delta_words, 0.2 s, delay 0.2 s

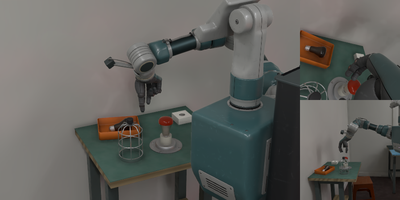R -27 681 1472, 0 100 0, 16 0 99, 44, tips 15 18 124, 24 76 126, 6 76 125, -10 40 66, -21 39 60. Camera 862, 0 41 91, 100 1 0

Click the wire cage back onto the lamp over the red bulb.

R left 46 down 11 near 28 ccw 2 close 1t500500500i500500500m500500500r500500499l500500500
